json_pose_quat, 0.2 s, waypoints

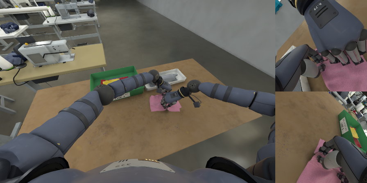R 437 -206 44, 0 2 -100, -7 100 2, 0, tips 16 44 122, 21 59 125, 4 57 125, -13 54 122, -27 56 109. L 539 -205 43, 0 -2 -100, -7 100 -2, 0, tips 16 -44 122, 21 -58 125, 5 -59 124, -13 -56 122, -27 -58 109. Base. Head 0 52. Camera 125 -1 618, 61 0 -79, 0 -100 0
{"right": {"position": [0.437, -0.206, 0.044], "rotation": [0.001, -0.035, 0.999, 0.012], "gripper": 0.000, "thumb": [0.016, 0.044, 0.122], "index": [0.021, 0.059, 0.125], "middle": [0.004, 0.057, 0.125], "ring": [-0.013, 0.054, 0.122], "little": [-0.027, 0.056, 0.109]}, "left": {"position": [0.539, -0.205, 0.043], "rotation": [0.001, -0.036, 0.999, -0.008], "gripper": 0.000, "thumb": [0.016, -0.044, 0.122], "index": [0.021, -0.058, 0.125], "middle": [0.005, -0.059, 0.124], "ring": [-0.013, -0.056, 0.122], "little": [-0.027, -0.058, 0.109]}, "base": [0.000, 0.000, 0.000], "head": [-0.002, 0.909]}

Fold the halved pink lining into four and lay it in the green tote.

{"right": {"position": [0.437, -0.206, 0.066], "thumb": [0.017, 0.056, 0.117], "index": [0.021, 0.048, 0.121], "middle": [0.004, 0.054, 0.123], "ring": [-0.012, 0.053, 0.121], "little": [-0.027, 0.055, 0.109]}, "left": {"position": [0.539, -0.205, 0.066], "rotation": [0.000, -0.037, 0.999, -0.009], "thumb": [0.017, -0.054, 0.117], "index": [0.021, -0.049, 0.122], "middle": [0.004, -0.056, 0.123]}, "base": [0.000, 0.000, -0.001]}
